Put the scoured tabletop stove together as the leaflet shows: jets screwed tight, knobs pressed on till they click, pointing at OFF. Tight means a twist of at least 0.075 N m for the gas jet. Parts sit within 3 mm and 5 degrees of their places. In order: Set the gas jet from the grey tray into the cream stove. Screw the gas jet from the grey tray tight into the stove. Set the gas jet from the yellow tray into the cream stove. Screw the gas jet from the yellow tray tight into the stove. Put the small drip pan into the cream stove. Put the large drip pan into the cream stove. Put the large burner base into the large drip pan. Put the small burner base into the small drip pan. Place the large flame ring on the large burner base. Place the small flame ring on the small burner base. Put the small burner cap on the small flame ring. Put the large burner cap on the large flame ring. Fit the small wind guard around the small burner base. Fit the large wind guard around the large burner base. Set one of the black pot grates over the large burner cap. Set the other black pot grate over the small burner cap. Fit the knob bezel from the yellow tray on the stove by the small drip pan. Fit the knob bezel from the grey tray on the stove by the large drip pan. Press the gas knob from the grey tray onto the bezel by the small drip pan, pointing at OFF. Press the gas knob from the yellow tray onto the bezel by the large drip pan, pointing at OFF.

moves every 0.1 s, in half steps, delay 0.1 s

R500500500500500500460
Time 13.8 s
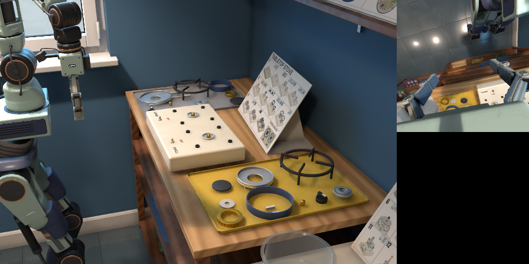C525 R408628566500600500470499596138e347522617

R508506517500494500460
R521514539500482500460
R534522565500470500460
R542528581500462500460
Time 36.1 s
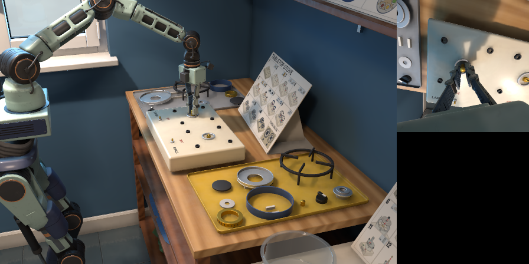C525 R491677681500600500562500421014e411572675

R500498500500562500500
R500498500500522500500
hold
hold
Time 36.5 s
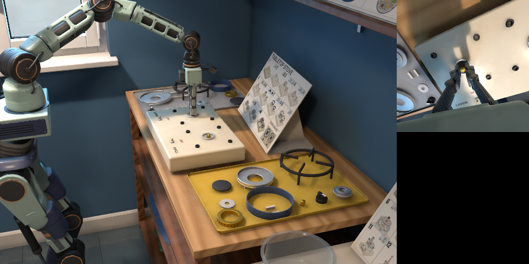C525 R491677681500600500517500402014e410574678

hold
hold
R500496500
hold
hold
R500496500500500500510
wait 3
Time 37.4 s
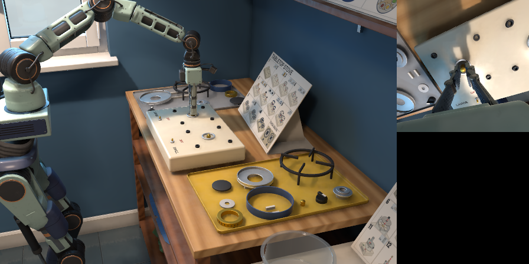C525 R491676681500600501517501402020e410574677

R499502498498476501500
R499502498498432501500
R500500500500400500500
R500500500500392500500e505486483
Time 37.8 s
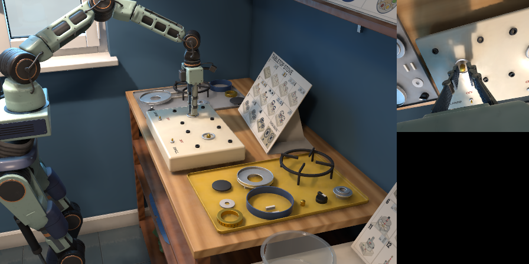C525 R491676680499600500541500409024e410573676

R500500500500390500500
R501500502500390500500
R500500500500392500500
R500500500500392500500
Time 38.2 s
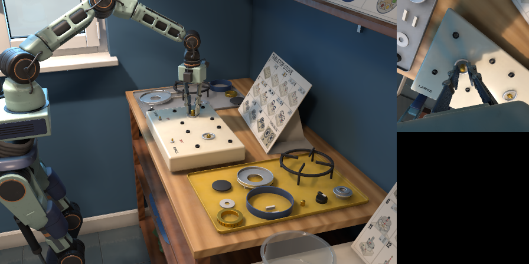C525 R491677680500600500595500469024e412570672

R500500500500390500500
R499500498501392502500
R500498500500392500500
R500498500500392500500
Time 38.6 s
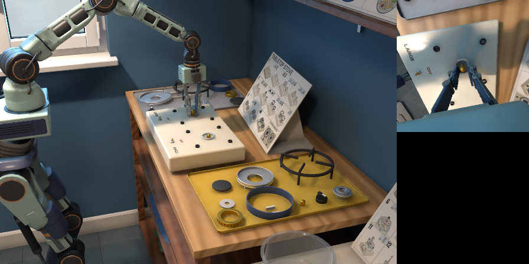C525 R491677680500600500587500549024e414567666

R498500501498390501500
R502500499500390500500
R500500500500390500500
R500500500500390500500
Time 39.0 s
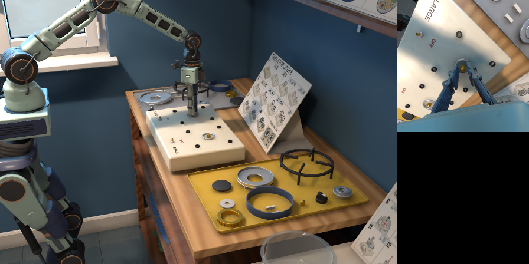C525 R491676681500600500522500597024e416565660

R500500500500392500500
R500500500500390500500
R500500500498392501500
R500500500498390501500
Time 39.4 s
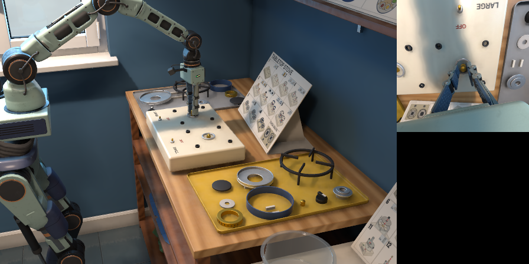C525 R491676681500600500443500582024e419564654

R500502500500392500500e509502480
R500502500500392500500
R500500500500390500500
R500500500500392500500
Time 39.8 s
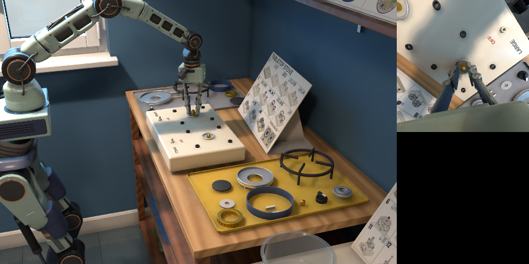C525 R491677681500600500401500512024e421565648

R500500500500392500500
R500500500500390500500
R500500500500392500500
R500500500500390500500
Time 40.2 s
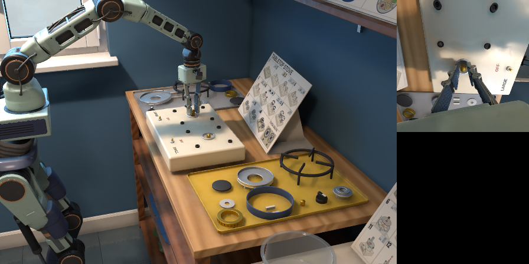C525 R491676681500600500424500435024e423566642

R500500500500392500500
R500500500500392500500
R500500500500392500500
R500500500500390500500
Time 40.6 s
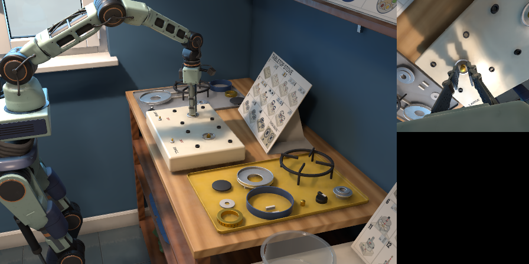C525 R491676681500600500497500400024e426568636

R499502498500416500500
R500500500500460500500
hold
hold
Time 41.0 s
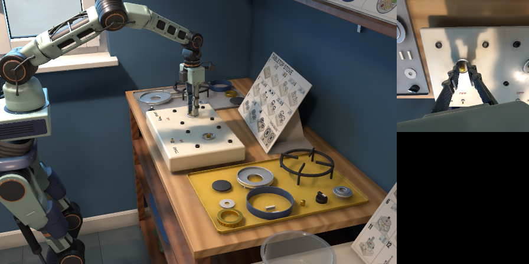C525 R491676680500600500554500416024e427570633

hold
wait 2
R500502500
hold
hold
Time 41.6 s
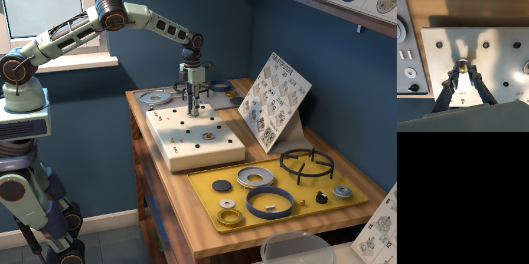C525 R491677681500600500554500416024e427570633

hold
R500500500500500500476
hold
hold
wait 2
